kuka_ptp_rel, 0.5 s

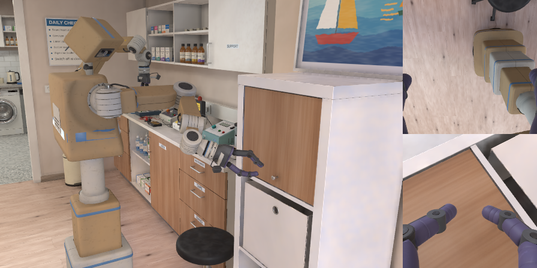R joints 93 -10 115 124 18 -73 80, 414 -607 1184, 76 -54 -36, -1 55 -84, 27, tips 0 -23 146, 0 21 147. L joints 143 34 -118 106 -84 41 -116, 352 280 1297, 0 0 -100, 0 -100 0, 126, tips 0 75 146, 0 -74 147. Torso joints 675. Camera -287 -1518 1578, 46 85 -24, 88 -48 0

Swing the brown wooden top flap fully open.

R: PTP_REL {A1 -2.08, A2 -1.71, A3 -9.45, A4 -9.78, A5 24.75, A6 14.62, A7 0.70}
R: GRIP(27.7)
